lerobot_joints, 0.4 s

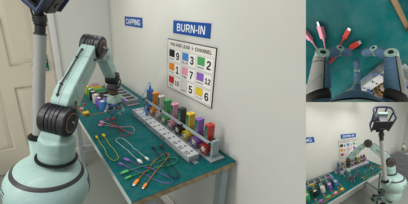R joints -48 37 93 -7 35 42, 349 438 38, 5 13 -99, 98 19 7, 26, tips 0 -21 133, 18 10 132, -18 10 133. Torso joints 208. Base. Camera -131 -939 683, 45 81 -37, 87 -49 -1
{"j1.pos": -47.9, "j2.pos": 37.1, "j3.pos": 93.2, "j4.pos": -7.5, "j5.pos": 35.4, "j6.pos": 41.8, "grip.pos": 18, "thumb_x.pos": 0.0, "thumb_y.pos": -21.3, "thumb_z.pos": 132.7, "index_x.pos": 17.9, "index_y.pos": 10.1, "index_z.pos": 132.4, "middle_x.pos": -18.0, "middle_y.pos": 10.5, "middle_z.pos": 132.8, "t1.pos": 207.8, "forward.pos": 0.0, "left.pos": 0.0, "turn_left.pos": 0.0}

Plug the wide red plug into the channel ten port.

{"j1.pos": -47.7, "j2.pos": 39.0, "j3.pos": 89.8, "j4.pos": -3.2, "j5.pos": 39.8, "j6.pos": 39.0, "grip.pos": 18, "thumb_x.pos": 0.0, "thumb_y.pos": -21.2, "thumb_z.pos": 132.7, "index_x.pos": 18.1, "index_y.pos": 10.2, "index_z.pos": 132.5, "middle_x.pos": -18.6, "middle_y.pos": 11.0, "middle_z.pos": 132.4, "t1.pos": 207.8, "forward.pos": 0.0, "left.pos": 0.2, "turn_left.pos": 0.0}
